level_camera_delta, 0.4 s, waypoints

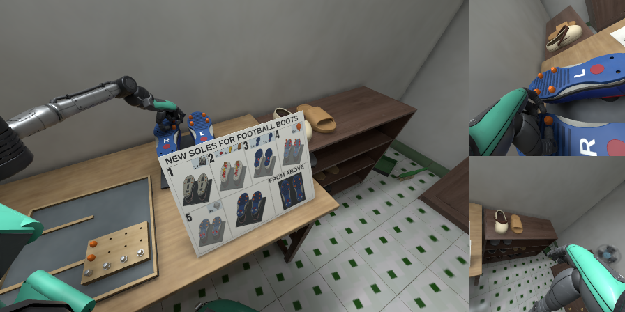R 463 4 208, 0 100 0, 34 0 94, 96, tips 15 -12 123, 21 106 124, 4 106 125, -13 107 122, -28 104 102. L -254 418 588, 0 100 0, -69 0 -72, 15, tips 16 -26 107, 18 -68 108, 7 -44 69, -10 -41 60, -22 -40 53. Base. Head 20 39. Camera 555, -3 70 71, 100 4 0

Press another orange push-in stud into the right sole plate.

L498481488500503500499t500499500i500500499m499500505r500502504l501501505 B500500500
